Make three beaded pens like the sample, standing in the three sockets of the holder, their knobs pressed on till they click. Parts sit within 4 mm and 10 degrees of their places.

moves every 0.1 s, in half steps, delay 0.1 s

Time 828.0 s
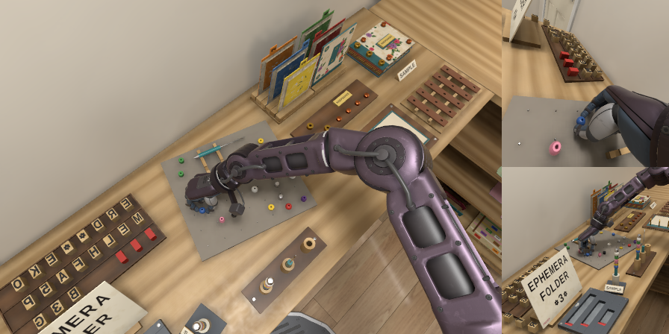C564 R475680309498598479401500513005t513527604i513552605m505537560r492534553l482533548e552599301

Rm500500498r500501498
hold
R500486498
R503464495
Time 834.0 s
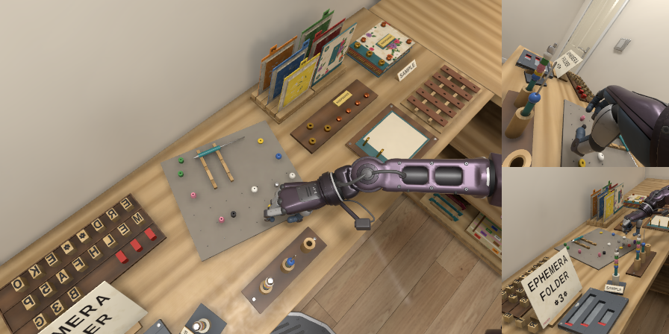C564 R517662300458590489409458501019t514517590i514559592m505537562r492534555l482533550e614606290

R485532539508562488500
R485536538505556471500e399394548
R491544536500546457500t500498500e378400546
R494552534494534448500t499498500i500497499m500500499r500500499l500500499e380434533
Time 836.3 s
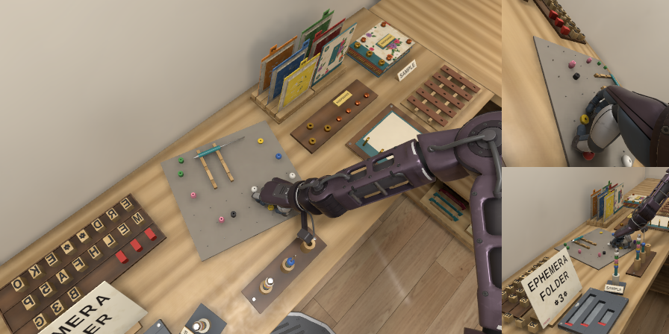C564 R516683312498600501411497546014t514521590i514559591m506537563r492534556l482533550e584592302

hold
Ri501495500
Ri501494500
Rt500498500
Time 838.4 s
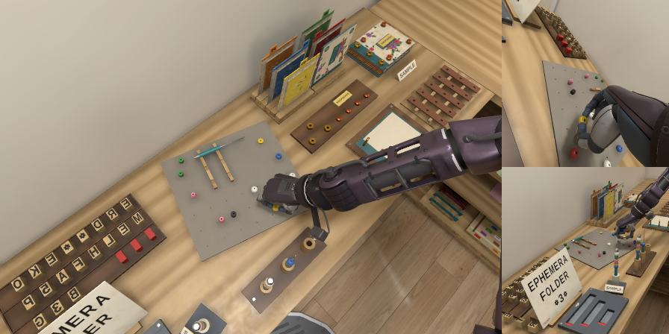C564 R517666305497600499405498531006t514524590i516547592m506537558r492534551l482533546e590576297

R504450458496466501500e521466482
R504452458496466501500e521474484
R504456456496466501500e539504489
R505456450494464501500e558536493
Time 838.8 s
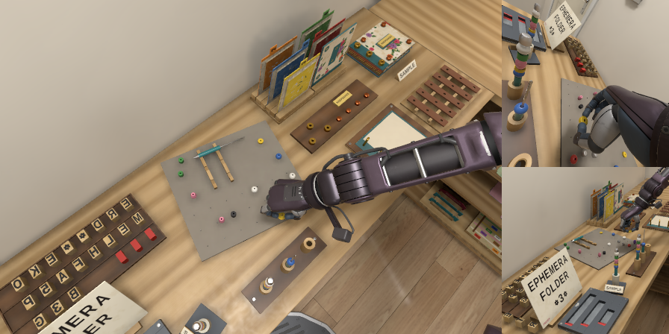C564 R518656297498600496400498508006t514524590i516547592m506537558r492534551l482533546e596572293

R510452435494460501500e566556494
R515452428494460499500e551546492
R514468432496472499500e531532494
R508486448496482501500e520522496
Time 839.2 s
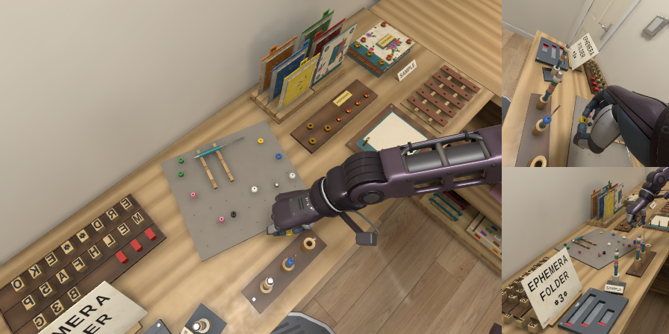C564 R521646285499600492402498482006t514524590i516547592m506537558r492534551l482533546e606580292

R503498471498492500500e510514500
hold
hold
hold
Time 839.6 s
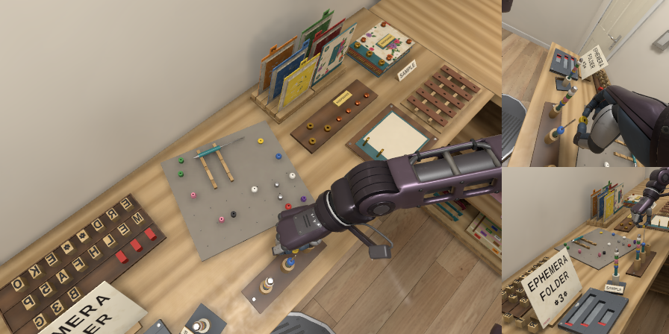C564 R522646280499600491403497477006t514524590i516547592m506537558r492534551l482533546e607582292

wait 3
R498500498
hold
hold
R500502488
R502504479
R501504484
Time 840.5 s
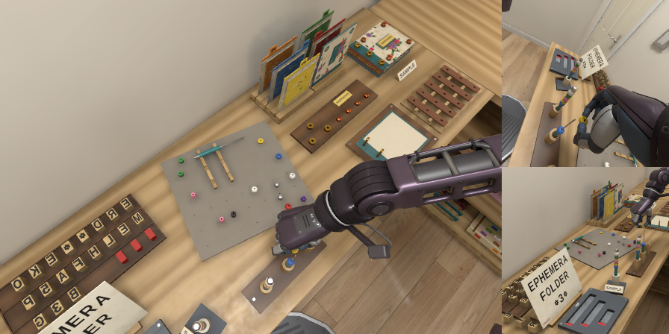C564 R522646279500600491403498477006t514524590i516547592m506537558r492534551l482533546e607582292

R499504492
R498510498
R500516498
R500526498
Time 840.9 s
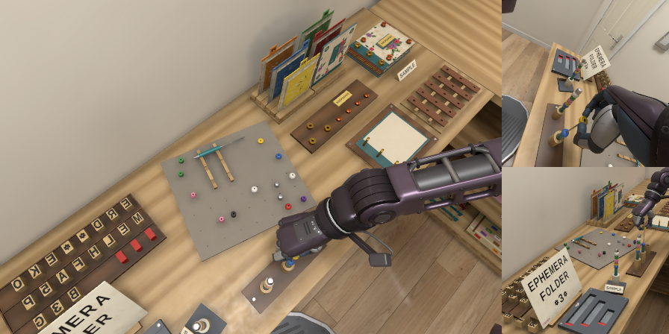C564 R522648277500600491403497477006t514524590i516547592m506537558r492534551l482533546e606583292

R500536498
R498546498e498536511
R498550498
R500544498
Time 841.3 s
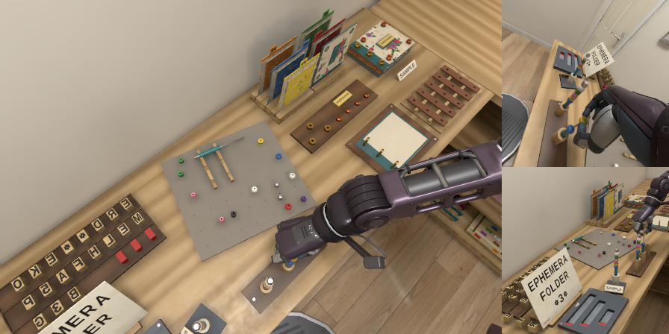C564 R522656277500600491403497477006t514524590i516547592m506537558r492534551l482533546e605589294

R500530498e499526504
R498516498
hold
hold
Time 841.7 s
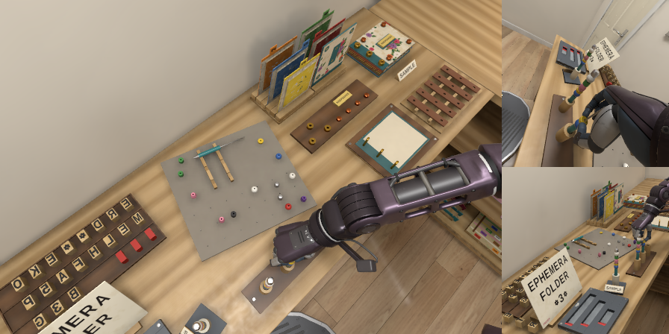C564 R522661277500600491403497477006t514524590i516547592m506537558r492534551l482533546e605592295

hold
Rt501500501i500498500l500501500
Rt502497506i498507508
Rt500484513i497524514m500500502r500500501l500500501
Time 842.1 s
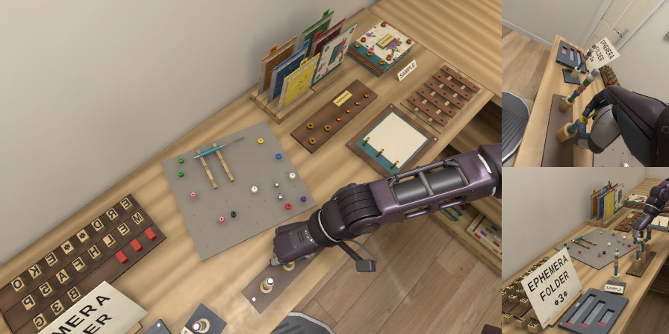C564 R522661277500600491403497477007t515523592i515548595m506537558r492534551l482534546e605592295

Rt498474512i497536510m500500504r500500502
Rt499474507i499532503m500500504r500499503l500500501
Rt499482501l500500501
Rt498490498i500508498r500500502l500500501
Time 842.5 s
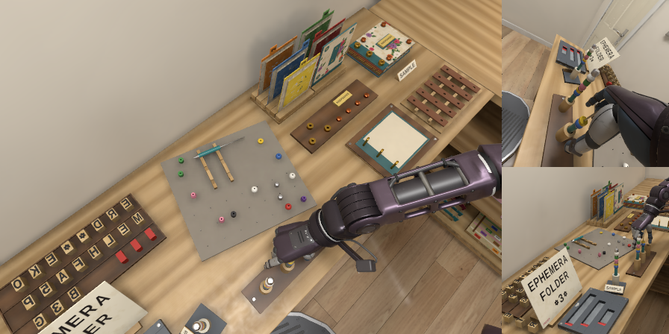C564 R522661277500600491403497477055t514495605i513587605m506537562r492534554l482534547e605592295

Rt498495499l500500501
Rr500500501l500500501
Rt500502501i500498501l501499502
R494496511t500516501i500488501
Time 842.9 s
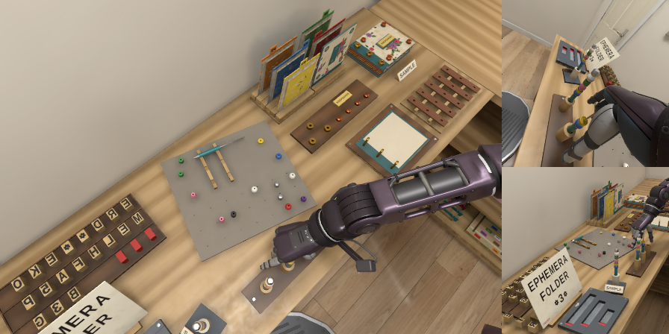C564 R522661277500600491403497477060t512490603i512589604m506537562r492534555l482533549e605592295

R487492529
R466494547498508498500i500487500
R444500558496518499500t500509499i500488500
R426508559494528499500t500514500i500487500e435500524
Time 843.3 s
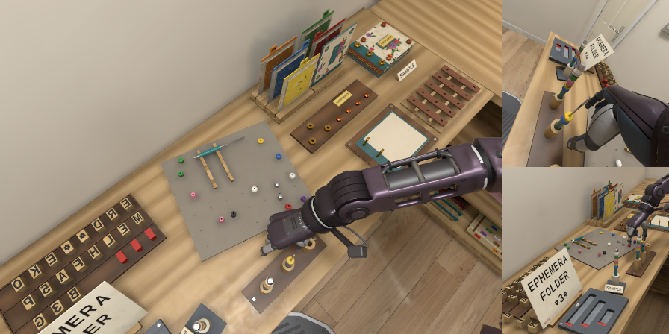C564 R516660286500599489402498483035t512507604i513572605m506537562r492534555l482532550e600592297

R419516554492536500500t500513500i500487500e421494523
R418522550492540500500t500503500i500498500e416494520
R420526548491542498500i500499500e416500516
R419532546493540497500t500502500i500497500e417512514
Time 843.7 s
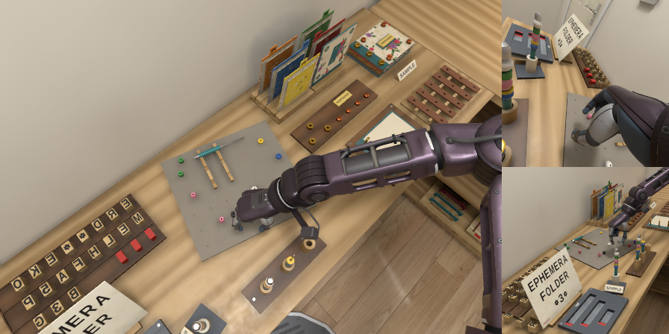C564 R500664297497599483400499509022t512516604i512563605m506537562r492534555l482532550e583592302

R422540541494536499500e418520509
R441544532496528501500e438528506
R463544519498518500500t500504499i500496499e456526502
R483530507t500501500i500499500e476520501
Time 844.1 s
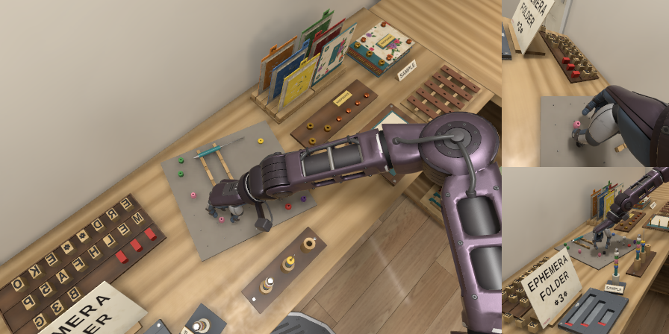C564 R488673303495598480404500528016t513519604i513559605m506537562r492534555l482532550e570596303

R494514501500504500500t500503500i500497500e494514501
Rt500503500i500497500m500500498r500500498l500501499e500502500
Rt500499500i500501500m500500501r500501500l500501500
Rt500498500
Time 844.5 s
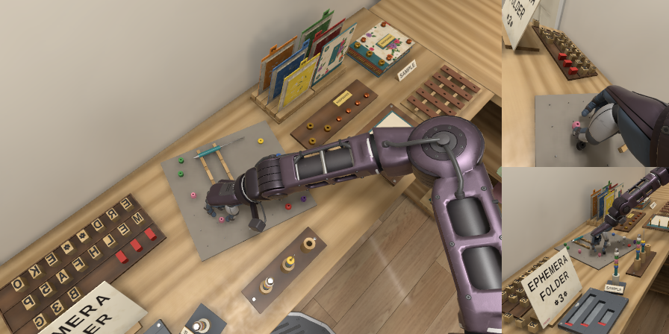C564 R487675304494598480405500530012t513522604i513556605m506537561r492534554l482533549e569598303

Rr500500501l500500501
hold
hold
R500512498
R499530496
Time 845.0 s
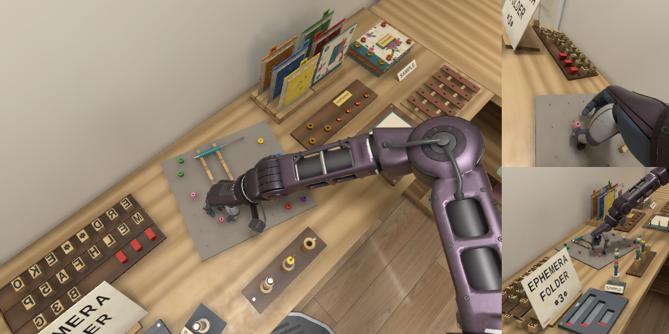C564 R487675304494598480405500530016t513520604i513559605m506537563r492534556l482533550e569598303

R499532496
hold
R500502498
hold
